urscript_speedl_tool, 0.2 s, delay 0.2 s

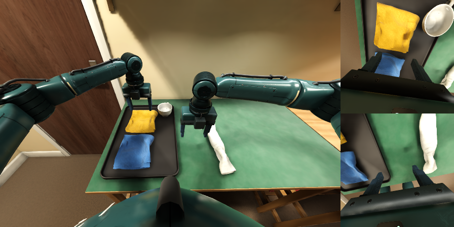R 93 367 291, 0 100 0, 100 0 -1, 80. L -141 355 437, 0 100 0, 100 0 -1, 80. Base. Head 0 42. Camera 1310, 0 67 74, 100 0 0

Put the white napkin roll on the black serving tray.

speedl(in_tool([0.000, 0.000, 0.000, 0.00, 0.00, 0.00]), a=5) # right
rq_move(70) # right
speedl(in_tool([0.000, 0.000, 0.000, 0.00, 0.00, 0.00]), a=5) # left
rq_move(69) # left
set_base([-0.001, -0.162, 0.00])
set_head([0.00, 0.00])
